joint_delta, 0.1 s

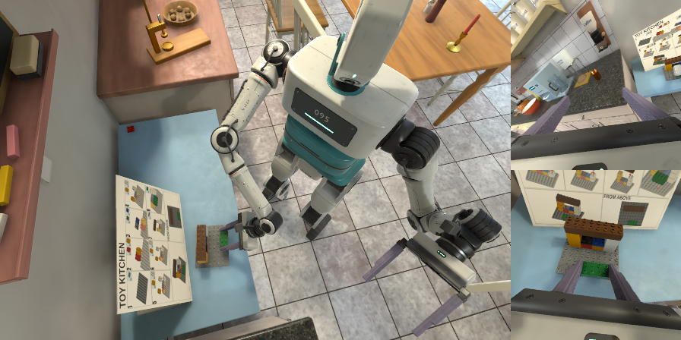R joints 68 -4 -110 69 -138 91 130, 520 -53 34, 47 -45 -76, -69 -73 0, 62. L joints -5 33 60 144 -107 89 -30, 397 406 406, 92 -13 -37, -30 -85 -43, 128. Torso joints 393. Base. Camera 626 170 1078, -35 -29 -89, -68 73 3

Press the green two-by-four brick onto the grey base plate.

R491499497487496485499490 L500501496499497499500500 B500500500
